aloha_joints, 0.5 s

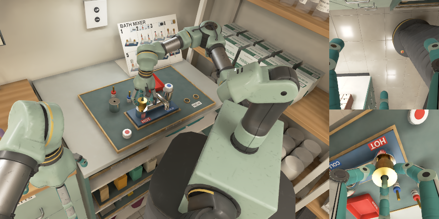R joints 114 54 -118 117 -109 92 -156, 435 -285 123, 0 0 -100, 99 13 0, 36, tips 0 -26 146, 24 14 146, -21 13 146. L joints 116 54 -88 121 -110 126 -64, 379 246 271, 0 0 -100, 0 -100 0, 142, tips 0 82 147, 71 -41 147, -71 -41 147. Torso joints 374. Base. Camera 115 401 818, 21 -69 -69, -90 -42 14
[2.018, 0.935, -1.537, 2.114, -1.912, 2.198, -1.120, 1.00, 0.000, 0.082, 0.147, 0.071, -0.041, 0.147, -0.071, -0.041, 0.147, 1.990, 0.950, -2.058, 2.037, -1.898, 1.598, -2.731, 0.25, 0.000, -0.026, 0.146, 0.024, 0.014, 0.146, -0.021, 0.013, 0.146, 0.374, 0.000, 0.000, 0.000]

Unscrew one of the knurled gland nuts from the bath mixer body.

[2.018, 0.935, -1.537, 2.114, -1.912, 2.198, -1.120, 1.00, 0.000, 0.082, 0.147, 0.071, -0.041, 0.147, -0.071, -0.041, 0.147, 1.935, 0.960, -1.981, 2.033, -1.938, 1.658, -2.009, 0.32, 0.000, -0.031, 0.146, 0.028, 0.016, 0.147, -0.024, 0.015, 0.146, 0.374, 0.000, 0.000, 0.000]
